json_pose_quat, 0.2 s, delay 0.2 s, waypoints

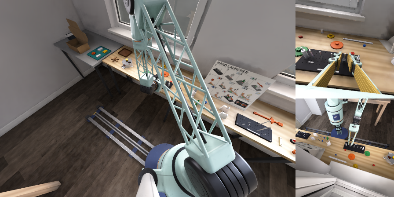R 737 88 69, 72 -44 -54, -52 -85 0, 25. Base. Camera 49 214 804, 54 3 -84, 5 -100 0
{"arm": {"position": [0.737, 0.088, 0.069], "rotation": [0.132, 0.844, -0.235, 0.463], "gripper": 0.025}, "base": [0.000, 0.000, 0.000]}

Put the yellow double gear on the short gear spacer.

{"arm": {"position": [0.786, 0.089, 0.130], "rotation": [0.132, 0.844, -0.233, 0.464], "gripper": 0.048}, "base": [0.000, 0.001, 0.000]}
